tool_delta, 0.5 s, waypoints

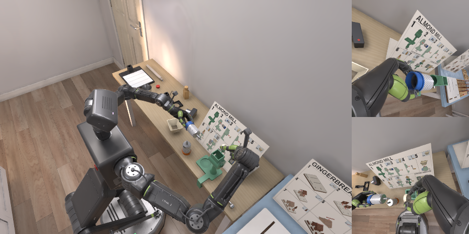R 234 834 546, -60 57 56, 79 53 30, 11, tips 15 29 124, 15 64 125, 6 45 62, -10 43 55, -22 42 51. L 71 952 784, 41 27 -87, -69 -53 -49, 45, tips 15 -15 124, 24 -76 125, 6 -74 125, -10 -43 56, -22 -42 51. Base. Camera 1166, 0 75 67, 100 0 0

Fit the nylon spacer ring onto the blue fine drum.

R395578534519516502489t502522493i504478492m500500501r500500500l500500500 L475473561495502489485t504466491i498518496m500515495r500501500l501500500 B500500500
